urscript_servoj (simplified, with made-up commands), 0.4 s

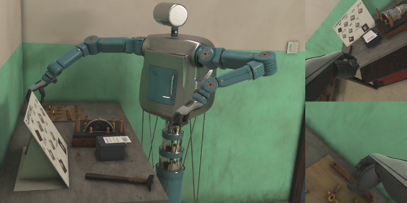R joints 90 69 -114 72 61 -37 61, 528 -579 918, 0 -1 -100, 83 -56 0, 32, tips 15 23 124, 22 70 125, 4 70 125. L joints 33 97 -49 131 60 -37 33, 379 359 988, 0 0 -100, -95 30 0, 0, tips 33 -78 95, 29 -110 121, 5 -40 64. Torso joints 361. Base. Camera 1661 1331 1535, -72 -65 -26, -68 73 6
right: servoj([1.5733, 1.1976, -1.9842, 1.2590, 1.0633, -0.6542, 1.0585])
right: rq_move(170)
right: set_thumb([0.015, 0.023, 0.124])
right: set_index([0.022, 0.070, 0.125])
right: set_middle([0.004, 0.070, 0.125])
left: servoj([0.5786, 1.6889, -0.8630, 2.2779, 1.0481, -0.6378, 0.5800])
left: rq_move(255)
left: set_thumb([0.033, -0.078, 0.095])
left: set_index([0.029, -0.110, 0.121])
left: set_middle([0.005, -0.040, 0.064])
set_torso([0.361])
set_base([0.000, 0.000, 0.0000])

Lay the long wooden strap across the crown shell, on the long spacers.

right: servoj([1.4734, 1.1438, -1.9747, 1.0482, 1.2236, -0.5172, 0.8869])
right: rq_move(169)
right: set_index([0.021, 0.070, 0.125])
right: set_middle([0.004, 0.071, 0.125])
